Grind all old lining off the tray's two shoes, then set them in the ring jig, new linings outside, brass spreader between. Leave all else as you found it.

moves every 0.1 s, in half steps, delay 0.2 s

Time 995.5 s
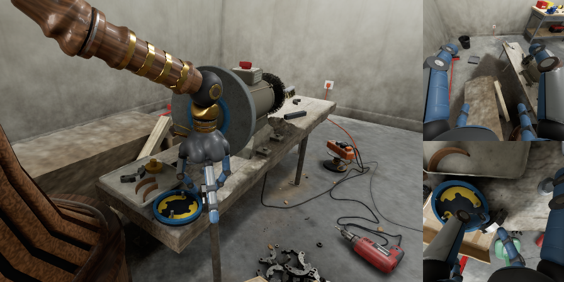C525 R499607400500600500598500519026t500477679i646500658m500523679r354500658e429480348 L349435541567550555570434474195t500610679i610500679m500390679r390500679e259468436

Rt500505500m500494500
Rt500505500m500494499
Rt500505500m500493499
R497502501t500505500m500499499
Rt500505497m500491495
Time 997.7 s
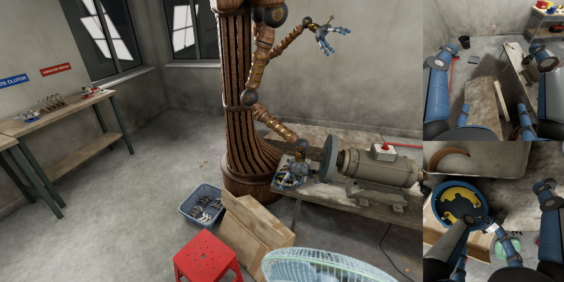C531 R610752506500600500535500406010t500486678i616500676m500515678r384500676e548625567 L725580677565550443485434426195t500610679i610500679m500390679r390500679e606613749

R498468503e476490497
R487460511
R472460523
R465460540500490500500
R463464555500476500500
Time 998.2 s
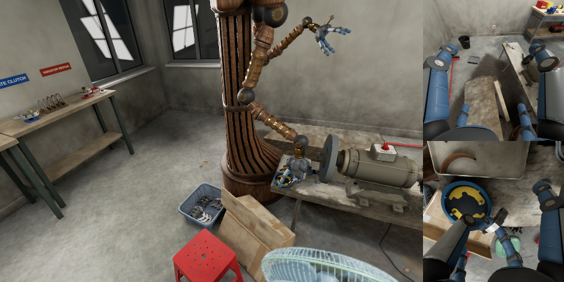C531 R607744508500600500535500406010t500486678i616500676m500515678r384500676e539621568 L725580677565550442485434426195t500610679i610500679m500390679r390500679e606613748

R480478560500456500500
R499492560500440500500
R509500559502432501500
R512500558502430501500
R513500557502430501500e478480440
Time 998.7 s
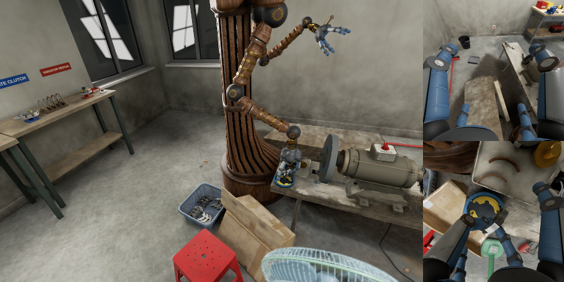C531 R603738525500600500576500435010t500486678i616500676m500515678r384500676e524614565 L725580677565550443485434426195t500610679i610500679m500390679r390500679e606612748

R514500555500432500500e484482437
R516500551500432500500
R517500545503432499500
R519502539502432501500
R521502536500430500500
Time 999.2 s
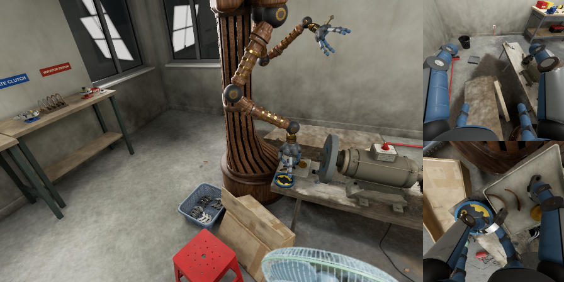C531 R607738537500600500599500489010t500486678i616500676m500515678r384500676e522610549 L725580677565550443485434426195t500610679i610500679m500390679r390500679e606613749

R523502535501432498500
R523502532500432500500
R523502528500432500500
R525504524502432501500
R526504523502432501500
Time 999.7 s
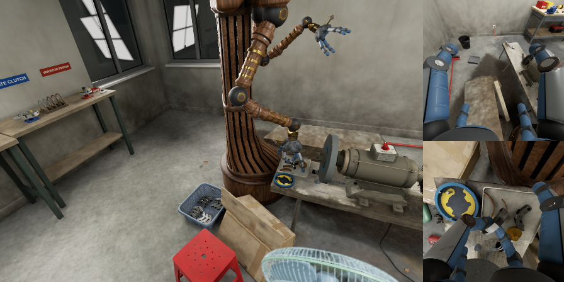C531 R612739546500600500585500552010t500486678i616500676m500515678r384500676e529609532 L725580677565550443485434426195t500610679i610500679m500390679r390500679e606613749

R525504524500432500500e551492435
R524504522500432500500
R524504519500436500500
R516502512500462500500
R506500506500488500500
